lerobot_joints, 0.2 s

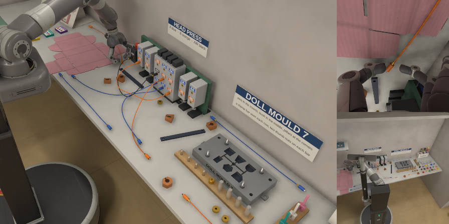R joints -27 73 17 63 -57 57 35, 666 353 17, 19 -18 -97, 97 20 15, 32, tips 0 -29 158, 30 125 157, 0 26 160, -30 124 157. Torso joints 865. Base. Camera -28 -1224 1107, 42 62 -66, 86 -51 6
{"j1.pos": -26.8, "j2.pos": 72.9, "j3.pos": 16.9, "j4.pos": 63.5, "j5.pos": -57.5, "j6.pos": 56.9, "j7.pos": 35.1, "grip.pos": 21, "thumb_x.pos": 0.0, "thumb_y.pos": -28.9, "thumb_z.pos": 158.2, "index_x.pos": 30.3, "index_y.pos": 124.8, "index_z.pos": 156.7, "middle_x.pos": 0.0, "middle_y.pos": 26.2, "middle_z.pos": 160.0, "ring_x.pos": -30.3, "ring_y.pos": 124.4, "ring_z.pos": 157.2, "t1.pos": 865.2, "forward.pos": 0.0, "left.pos": 0.0, "turn_left.pos": 0.0}

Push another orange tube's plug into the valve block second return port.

{"j1.pos": -27.1, "j2.pos": 74.5, "j3.pos": 16.6, "j4.pos": 62.2, "j5.pos": -57.5, "j6.pos": 55.9, "j7.pos": 35.5, "grip.pos": 21, "thumb_x.pos": 0.0, "thumb_y.pos": -28.6, "thumb_z.pos": 158.1, "index_x.pos": 30.3, "index_y.pos": 125.1, "index_z.pos": 156.4, "middle_x.pos": 0.0, "middle_y.pos": 25.6, "middle_z.pos": 160.1, "ring_x.pos": -30.3, "ring_y.pos": 124.6, "ring_z.pos": 157.5, "t1.pos": 865.3, "forward.pos": 0.0, "left.pos": 0.0, "turn_left.pos": 0.0}
